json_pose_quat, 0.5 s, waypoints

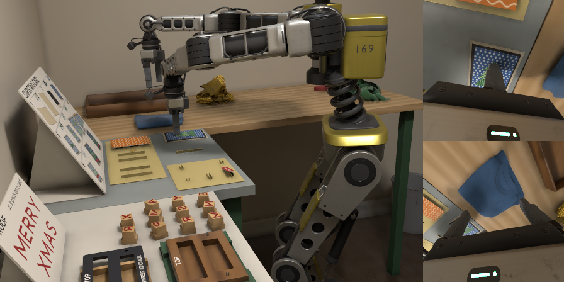R 627 -244 149, 0 0 -100, 0 -100 0, 110. L 497 -45 16, 0 0 -100, 36 -93 0, 0. Base. Camera 100 1323 419, 19 -94 -30, -98 -19 -5
{"right": {"position": [0.627, -0.244, 0.149], "rotation": [0.000, 1.000, 0.000, -0.002], "gripper": 0.110}, "left": {"position": [0.497, -0.045, 0.016], "rotation": [0.001, 0.983, 0.184, -0.001], "gripper": 0.000}, "base": [0.000, 0.000, 0.000]}

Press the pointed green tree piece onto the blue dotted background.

{"right": {"position": [0.627, -0.244, 0.148], "rotation": [0.000, 1.000, 0.000, -0.003]}, "left": {"position": [0.506, -0.030, 0.045], "rotation": [0.001, 0.983, 0.184, -0.002], "gripper": 0.028}}
